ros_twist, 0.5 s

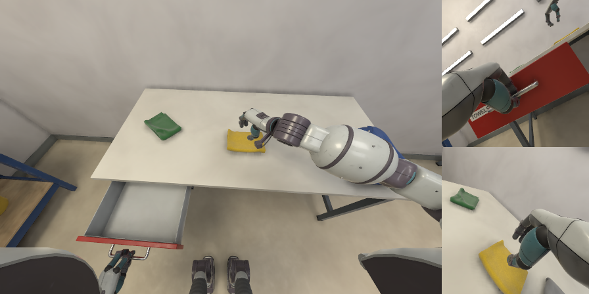R 603 -117 981, 28 13 -95, 87 38 31, 45, tips 21 25 153, 30 90 155, 6 91 155. L 134 388 708, 70 -5 -71, -71 4 -70, 0, tips 21 -52 151, 29 -65 154, 5 -62 152. Base. Head 0 55. Camera 154 0 1488, 57 0 -82, 0 -100 0

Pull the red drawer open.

right_twist: {linear: {x: 0.000, y: 0.000, z: 0.000}, angular: {x: 0.00, y: 0.00, z: 0.00}}
right_gripper: {position: 0.045}
right_thumb: {thumb_x: 0.000, thumb_y: 0.000, thumb_z: 0.000}
right_index: {index_x: 0.000, index_y: 0.000, index_z: 0.000}
right_middle: {middle_x: 0.000, middle_y: 0.000, middle_z: 0.000}
left_twist: {linear: {x: -0.034, y: 0.003, z: -0.002}, angular: {x: 0.00, y: 0.00, z: 0.00}}
left_gripper: {position: 0.000}
left_thumb: {thumb_x: 0.000, thumb_y: 0.000, thumb_z: 0.000}
left_index: {index_x: 0.000, index_y: 0.000, index_z: 0.000}
left_middle: {middle_x: 0.000, middle_y: 0.000, middle_z: 0.000}
cmd_vel: {linear: {x: 0.000, y: 0.000}, angular: {z: 0.000}}
head: {pan: 0.00, tilt: 0.00}
